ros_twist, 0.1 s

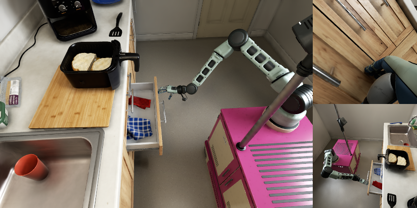R 585 607 532, 12 56 -82, 17 80 58, 81, tips 13 -11 103, 17 88 105, 4 90 105, -10 90 102, -23 86 87. Camera -300 716 1543, 62 -3 -78, -6 -100 -1

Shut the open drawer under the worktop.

twist: {linear: {x: 0.000, y: 0.195, z: 0.008}, angular: {x: 0.00, y: 0.00, z: 0.00}}
gripper: {position: 0.081}
thumb: {thumb_x: 0.000, thumb_y: 0.000, thumb_z: 0.000}
index: {index_x: 0.003, index_y: 0.015, index_z: -0.008}
middle: {middle_x: 0.000, middle_y: 0.000, middle_z: 0.000}
ring: {ring_x: 0.000, ring_y: 0.000, ring_z: 0.000}
little: {little_x: 0.000, little_y: 0.000, little_z: 0.000}
